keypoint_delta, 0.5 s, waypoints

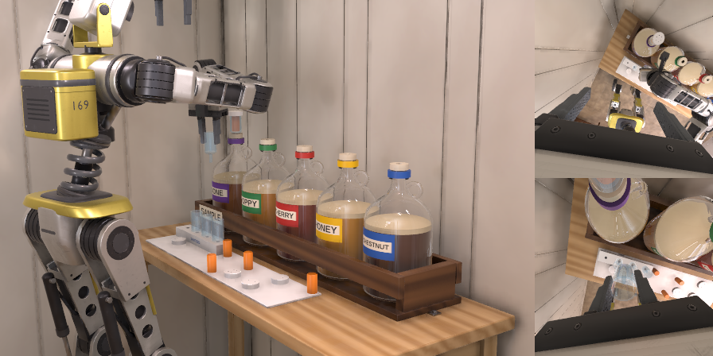R -175 269 2102, 4 100 8, 89 0 -47, 37. L -280 -82 2163, -1 100 0, 77 0 -64, 110. Base. Camera 589, 0 18 98, 100 1 0

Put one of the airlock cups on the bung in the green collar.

R625410472511500499491499500 L500500500 B500500500
